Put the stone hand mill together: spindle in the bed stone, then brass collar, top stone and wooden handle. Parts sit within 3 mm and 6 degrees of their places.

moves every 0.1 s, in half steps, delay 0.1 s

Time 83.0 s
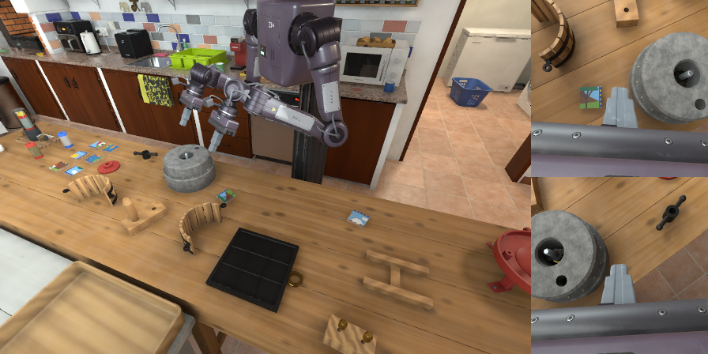C539 R410614484456583467440500580000e480609567 L450614432456584467440500580000e556605445

hold
hold
hold
L504498502
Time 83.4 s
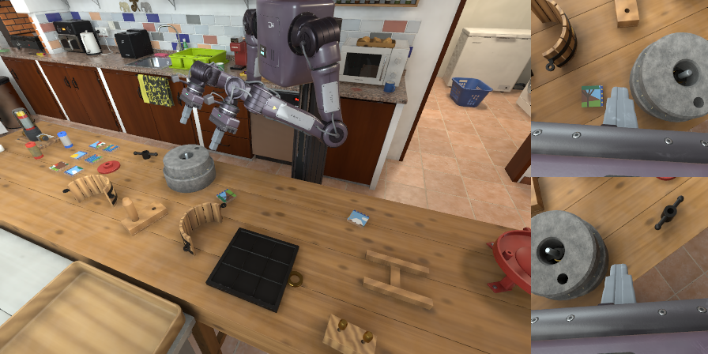C539 R410614484456584467440500580000e480609567 L450614431457584467440500580000e555605444

hold
R502498502
hold
R502498502
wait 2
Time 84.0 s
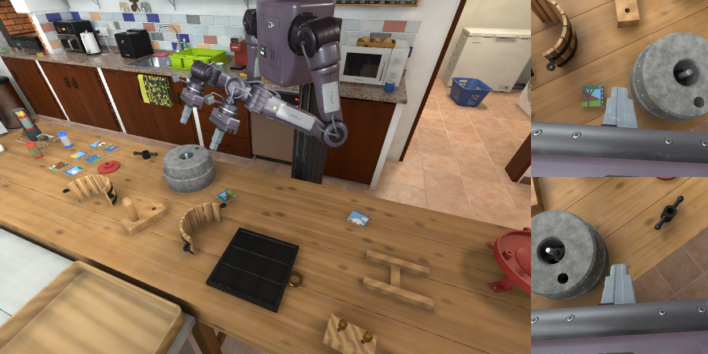C539 R410614484456584467440500580000e480609567 L450614431457584467440500580000e556605444

R492500504496494504500 L473504479498502504540
R482502507492488508500 L444510454494506508540
R472506509488484510500 L426514441492508512540
R466506511487482515500e532502497 L417516433493508514540
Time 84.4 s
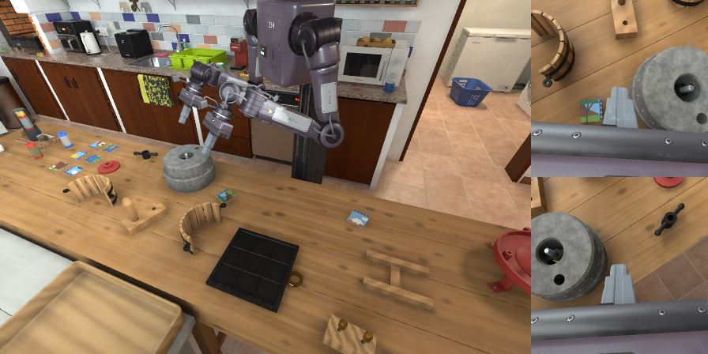C539 R405615485455578457432501574000e485609567 L437616421450580466443499582002e550605442

R468504511485482517500e518500503 L415516429493508514540
R470504511485482515500e506500508 L415514431491510514540
R474504511487484513500e494498512 L415514431491510514533
R480502509490486510500e489498516 L417514429491510514500e450482462
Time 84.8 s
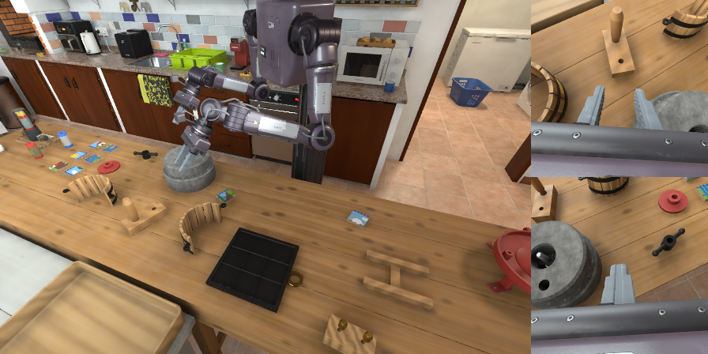C539 R399616487453569445424500565000e487609569 L421620407441573465448499586052e540603433

R490500506494492506500 L415514429493510514500e447482468
L417514433493508514500e445478468
L425512439492508512500e447478474
L440510446492508510500e453480480
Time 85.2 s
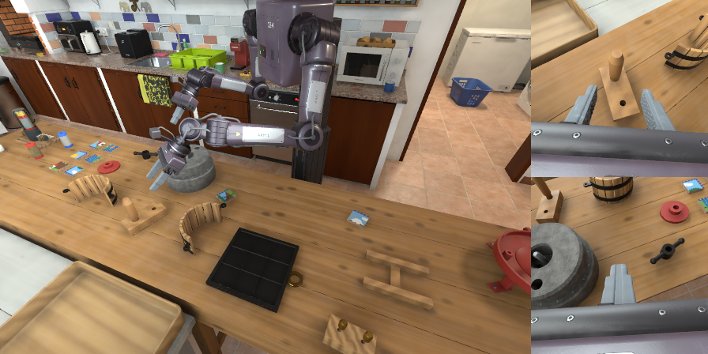C539 R398616488453566442422500562000e487609570 L401624391432565466455500589056e528599427

L465504469494504508500e472488489
hold
hold
hold
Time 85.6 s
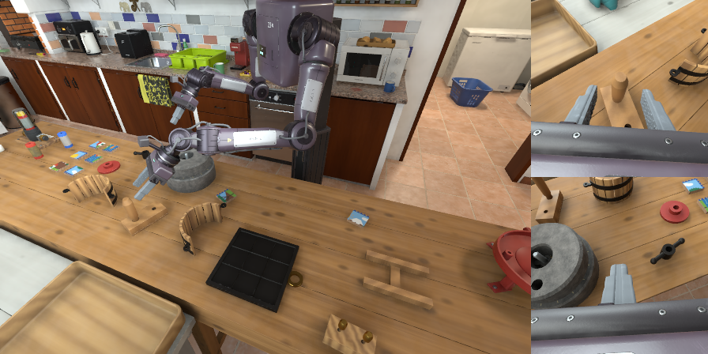C539 R398616488453566442422500562000e487609570 L398624389430562465456500590056e525597425

L486516495
L467536485
L457546482
L457546482
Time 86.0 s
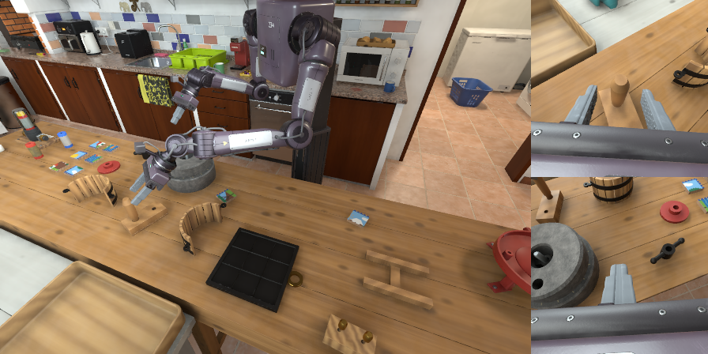C539 R398616488453566442422500563000e487609570 L392631386430562465455500590056e519595425

L467536485
L480524491500500500500
L492510498
hold
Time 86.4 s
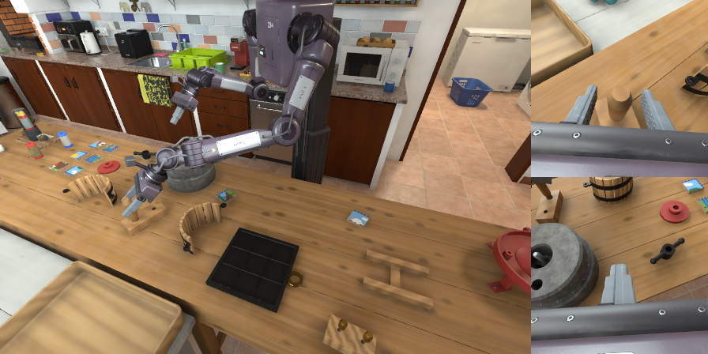C539 R398616488453566442422500563000e487609570 L386638383430562465456500590056e512593425

L502498502
hold
L500498500500500500460
L500496502500500500460
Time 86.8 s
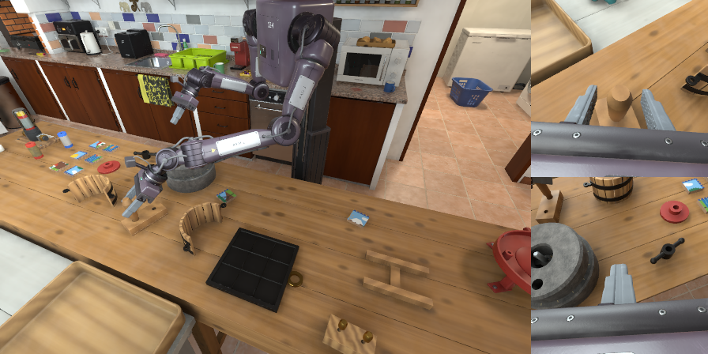C539 R398616488453566442422500563000e487609570 L386638383430562465456500590056e512593425

L502496502500500500460
L504498502500500500460
L504498500500500500461
L502498502
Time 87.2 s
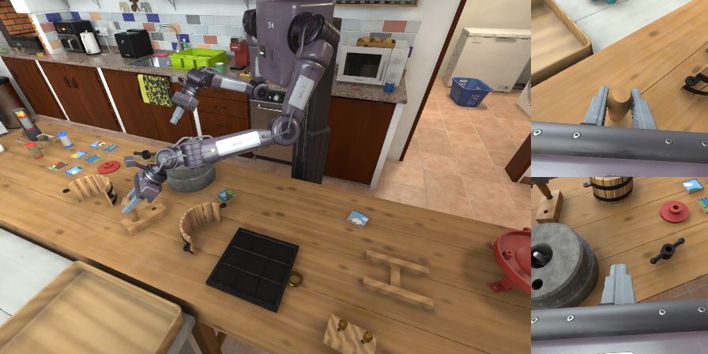C539 R398616488453566442422500563000e487609570 L386637383430563465456500590027e512593425

L502496502
L502480502
L502462502e496500500
L502448502
L502442502
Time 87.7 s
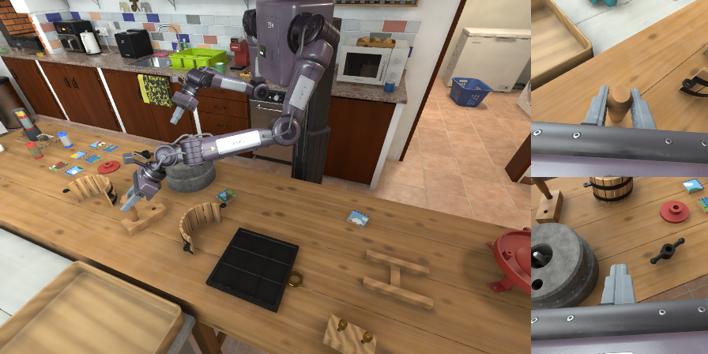C539 R398616488453566442422500562000e487609570 L386632383430563465456500590027e512593425

L502426500
L502410502
L504400508e486492499
L511404520e488498506
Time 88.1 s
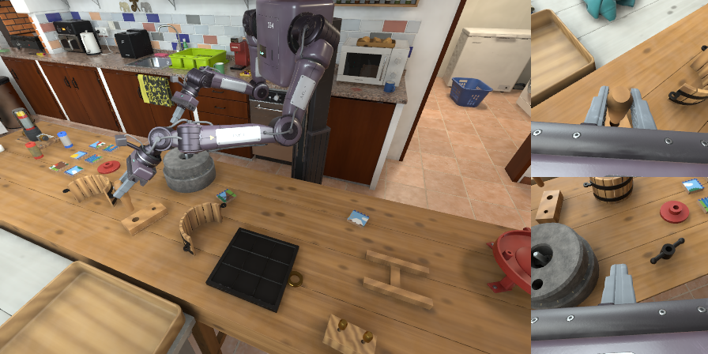C539 R398616488453566442422500563000e487609570 L386615383430562465456500590027e512591423

L524430549500498500500
L537460577500496500500
L544484592
L546494594500496500500
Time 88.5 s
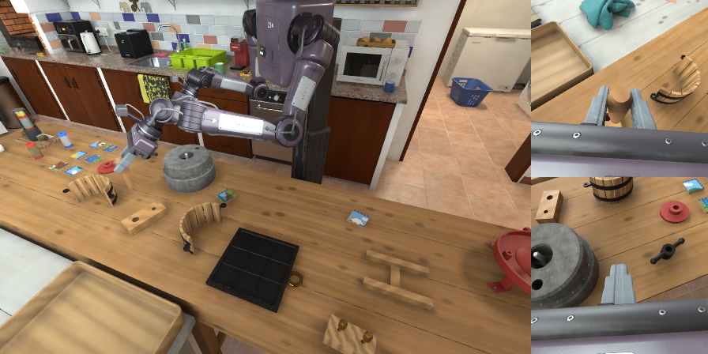C539 R398616488453566442422500562000e487609570 L393602398431562464454500589027e517595426

L546500592500496500500e538514502
L546502594500496500500e536506495
L546502594
L544498594500496500500
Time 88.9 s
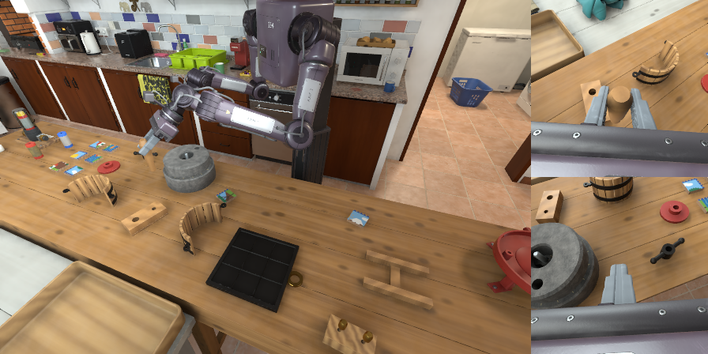C539 R398616488453566442422500563000e487609570 L402602416432562462452500587027e526596424

L544498594
L546498594500496500500
L546500596
L546500594500496500500
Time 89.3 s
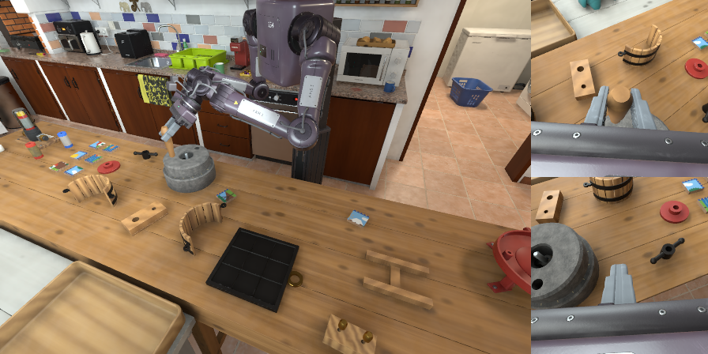C539 R398616488453566442422500563000e487609570 L412602437433562460449500586027e524587413

L544500594
L542502590500498500500
L533512571500498498500
L524520549
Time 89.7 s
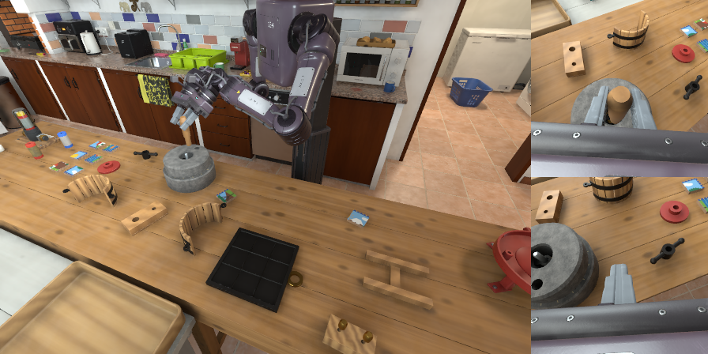C539 R398616488453566442422500563000e487609570 L422603457434562458447500585027e513578409

L513516523500498500500
hold
hold
hold
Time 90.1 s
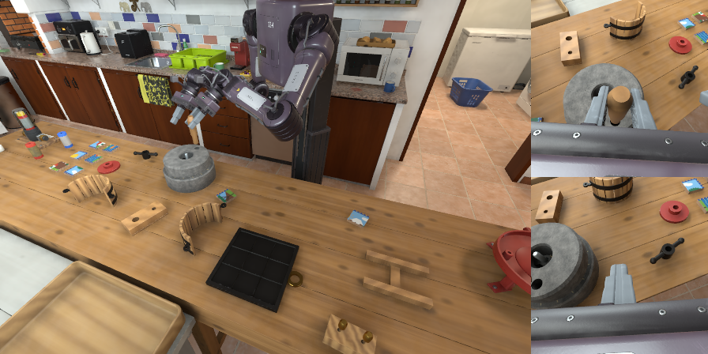C539 R398616488453566442422500563000e487609570 L423606460434562458446500584027e510577409

L500516502
L500532502
L500530502
L500522500
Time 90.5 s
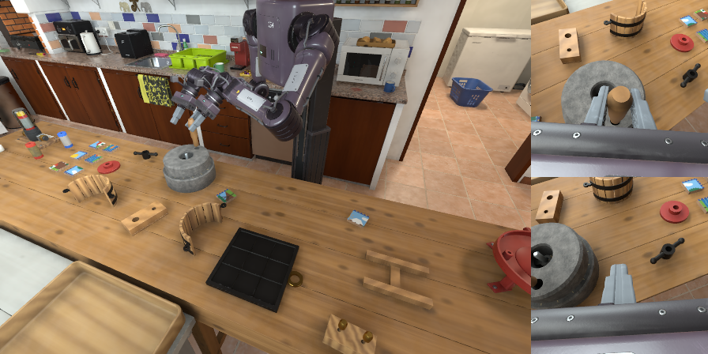C539 R398616488453566442422500563000e487609570 L423610460434562458446500584027e509576409

L502526502
L504534502
L502530500
L502522500
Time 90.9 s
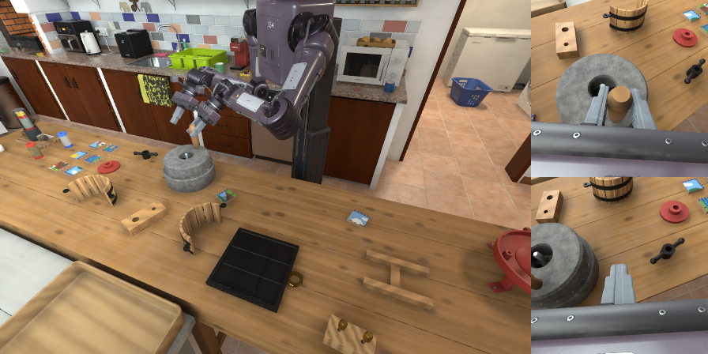C539 R398616488453566442422500563000e487609570 L423618460434562458446500584027e508574408

L502510502
hold
hold
R502500500500500500540 L502500502500500500529
R502500500500500500540
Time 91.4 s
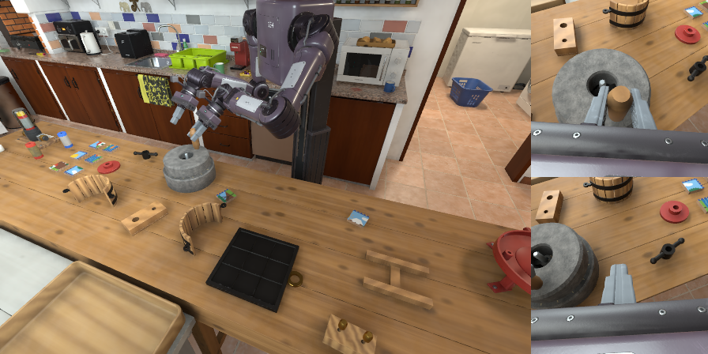C539 R398616488453566442422500563000e487609570 L423619460434562458446500584027e508574408

R502498502500500500540
R502498502500500500540
R500498500500500500540
hold
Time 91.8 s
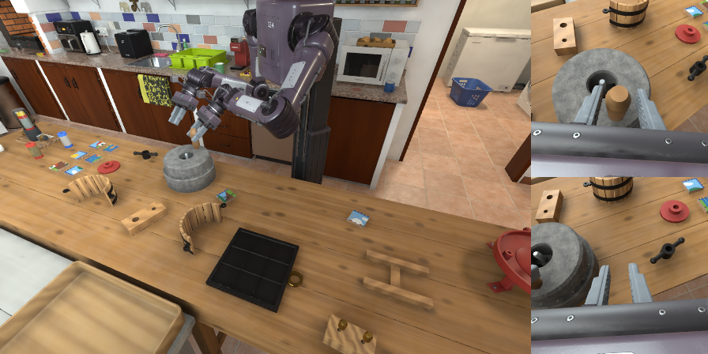C539 R398616488453567442422500563038e487609570 L423619460434562458446500584055e508574408

hold
hold
L510488506
L523470513
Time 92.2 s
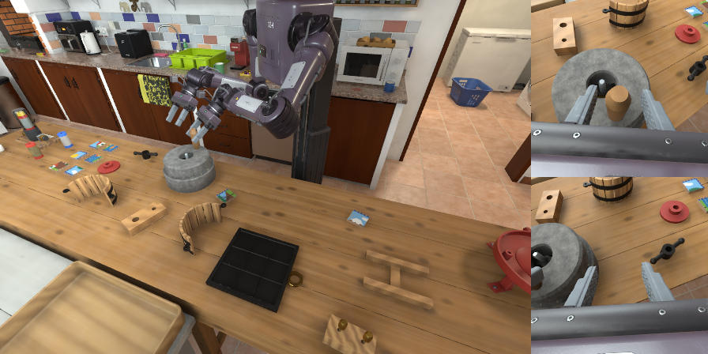C539 R398616488453567442422500563056e487609570 L423619460434562458446500584056e508574408

R504498502 L533452519
L541442520e502498496
L547434516500500500500e506496494
L552426506e513494487
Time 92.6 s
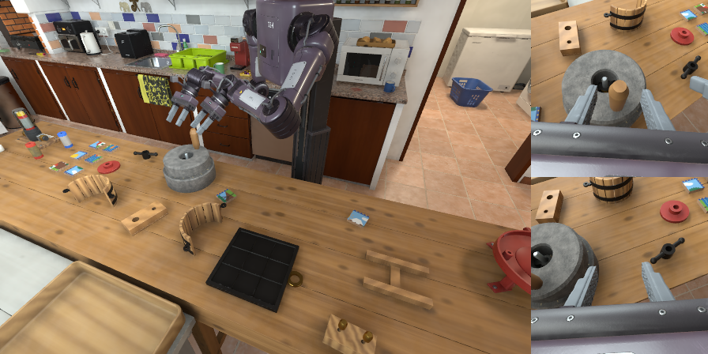C539 R398616488453567442422500563056e487609570 L432606465434562458447500584056e509573407

L552432496e519496485
L544442488e521496487
L530462491e516498491
L514484495e506500496
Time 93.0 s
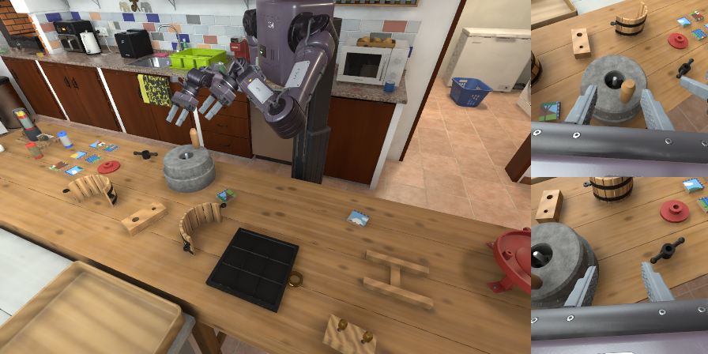C539 R398616488453567442422500563056e487609570 L441594463434562458447500585056e513572404

Le502502500
hold
hold
hold
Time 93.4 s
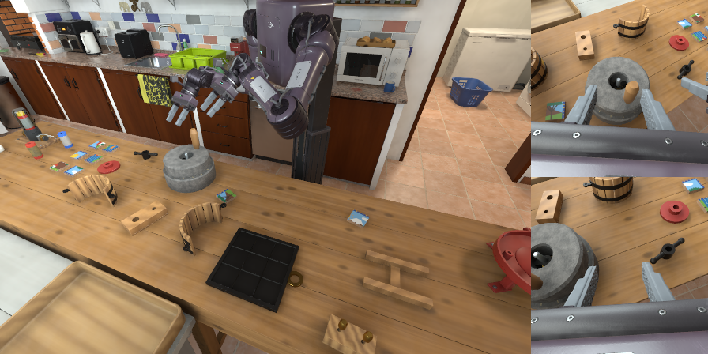C539 R398616488453567442422500563056e487609570 L441593463434562458446500584056e513572404

L502498502
hold
hold
hold
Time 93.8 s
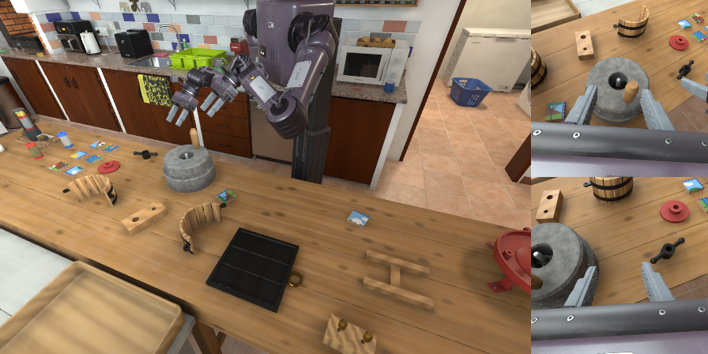C539 R398616488453567442422500563056e487609570 L441593463434562458446500584056e513572404

hold
hold
hold
hold
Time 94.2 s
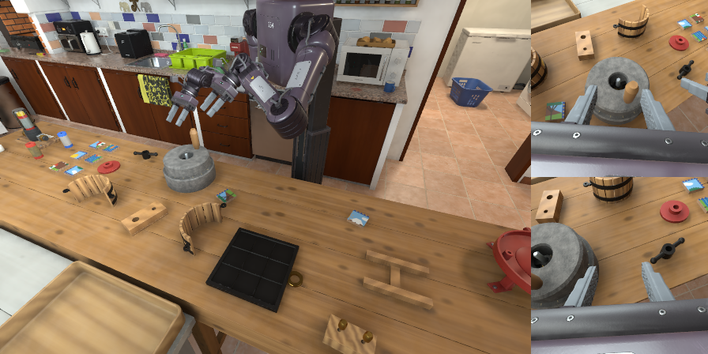C539 R398616488453567442422500563056e487609570 L441593463434562458446500584056e513572404

done
